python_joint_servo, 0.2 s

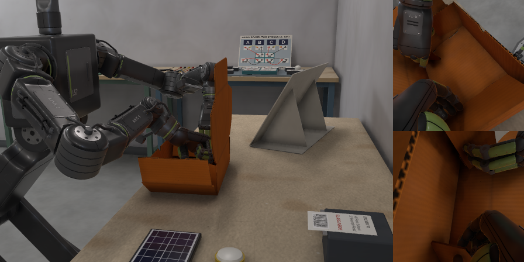R joints 58 36 -80 122 16 -81 18, 471 -98 41, 46 -43 -78, 62 78 -6, 0, tips 17 36 106, 20 49 108, 6 46 62, -10 43 56, -22 41 51. L joints 62 34 -60 98 80 -87 -35, 451 107 62, 2 26 -97, 1 97 26, 46, tips 15 -16 124, 21 -77 126, 4 -77 125, -13 -77 122, -28 -78 110. Torso joints 372. Base. Camera 629 -1134 434, -16 95 -25, 99 16 -2
right.servo_j([1.009, 0.628, -1.393, 2.129, 0.287, -1.410, 0.316])
right.gripper.move(0.000)
right.move_thumb(0.017, 0.036, 0.106)
right.move_index(0.020, 0.049, 0.108)
right.move_middle(0.006, 0.046, 0.062)
right.move_ring(-0.010, 0.043, 0.056)
right.move_little(-0.022, 0.041, 0.051)
left.servo_j([1.075, 0.585, -1.048, 1.706, 1.399, -1.514, -0.609])
left.gripper.move(0.046)
left.move_thumb(0.015, -0.016, 0.124)
left.move_index(0.021, -0.077, 0.126)
left.move_middle(0.004, -0.077, 0.125)
left.move_ring(-0.013, -0.077, 0.122)
left.move_little(-0.028, -0.078, 0.110)
torso.move(0.372)
base.move(0.000, 0.000, 0.000)

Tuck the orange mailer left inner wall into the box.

right.servo_j([1.002, 0.627, -1.402, 2.119, 0.284, -1.400, 0.315])
right.move_thumb(0.020, 0.057, 0.092)
right.move_index(0.023, 0.031, 0.092)
right.move_middle(0.006, 0.045, 0.063)
right.move_ring(-0.010, 0.043, 0.055)
right.move_little(-0.021, 0.041, 0.051)
left.servo_j([1.066, 0.592, -1.044, 1.694, 1.409, -1.508, -0.627])
left.gripper.move(0.030)
left.move_thumb(0.016, -0.019, 0.124)
left.move_index(0.021, -0.072, 0.126)
left.move_middle(0.004, -0.076, 0.125)
left.move_ring(-0.013, -0.071, 0.122)
left.move_little(-0.028, -0.073, 0.110)
